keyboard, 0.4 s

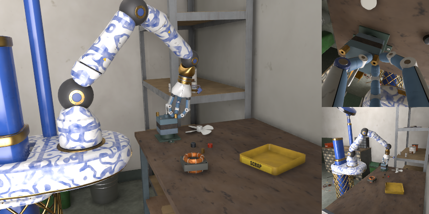R 53 302 1221, -25 96 15, -7 13 -99, 17, tips 0 -15 147, 15 9 146, -14 8 146. Base. Camera 420, -1 21 98, 100 5 0

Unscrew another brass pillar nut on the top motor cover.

> i8 q30 l4 x17 thumb 0 2 0 index -3 -1 0 middle 2 -1 0
